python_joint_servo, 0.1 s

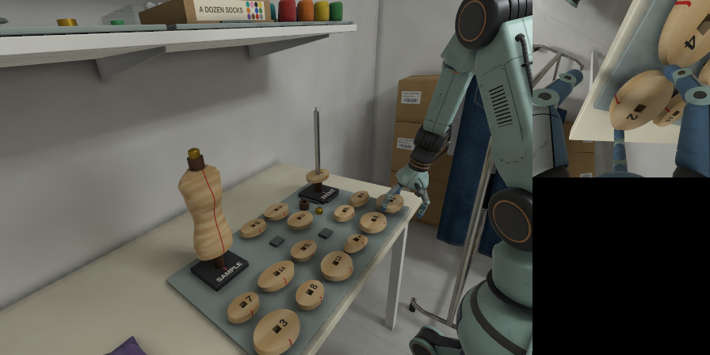R joints 37 9 136 50 23 -90, 302 -187 49, 26 4 -97, 96 13 26, 121, tips 0 -65 149, 63 32 148, -62 31 147. Torso joints 156. Base. Camera -63 650 569, 72 -55 -41, -64 -76 -10
arm.servo_j([0.645, 0.157, 2.371, 0.876, 0.394, -1.566])
arm.gripper.move(0.121)
arm.move_thumb(0.000, -0.065, 0.149)
arm.move_index(0.063, 0.032, 0.148)
arm.move_middle(-0.062, 0.031, 0.147)
torso.move(0.156)
base.move(0.000, 0.000, 0.000)

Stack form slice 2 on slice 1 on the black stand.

arm.servo_j([0.650, 0.135, 2.368, 0.830, 0.413, -1.520])
arm.gripper.move(0.105)
arm.move_index(0.050, 0.029, 0.150)
arm.move_middle(-0.049, 0.028, 0.149)
